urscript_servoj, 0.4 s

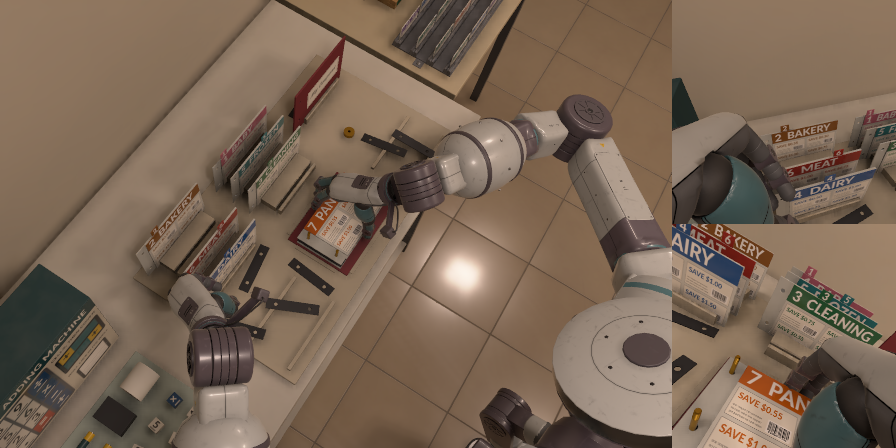R joints 109 46 -69 122 52 -84 66, 715 -76 35, 1 8 -100, 99 12 2, 104, tips 21 -4 153, 30 121 155, 6 120 155. L joints 116 66 -57 113 82 -76 64, 738 261 209, -1 -46 -89, -99 -14 9, 16, tips 21 -40 153, 30 -76 155, 5 -77 155. Torso joints 283. Base. Camera 413 494 1386, 20 -37 -91, -76 -64 9
servoj([1.9092, 0.7950, -1.1967, 2.1295, 0.9085, -1.4711, 1.1497]) # right
rq_move(31) # right
set_thumb([0.021, -0.004, 0.153]) # right
set_index([0.030, 0.121, 0.155]) # right
set_middle([0.006, 0.120, 0.155]) # right
servoj([2.0332, 1.1447, -0.9890, 1.9655, 1.4309, -1.3303, 1.1219]) # left
rq_move(220) # left
set_thumb([0.021, -0.040, 0.153]) # left
set_index([0.030, -0.076, 0.155]) # left
set_middle([0.005, -0.077, 0.155]) # left
set_torso([0.283])
set_base([0.000, 0.000, 0.0000])

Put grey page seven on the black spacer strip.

servoj([1.9048, 0.7956, -1.1980, 2.1285, 0.9037, -1.4685, 1.1504]) # right
rq_move(63) # right
set_thumb([0.021, 0.002, 0.154]) # right
set_index([0.029, 0.116, 0.156]) # right
set_middle([0.006, 0.117, 0.154]) # right
servoj([2.0285, 1.1237, -0.9938, 1.9407, 1.4175, -1.3265, 1.1140]) # left
set_thumb([0.021, -0.039, 0.153]) # left
set_middle([0.005, -0.076, 0.154]) # left
set_base([0.000, 0.000, -0.0001])
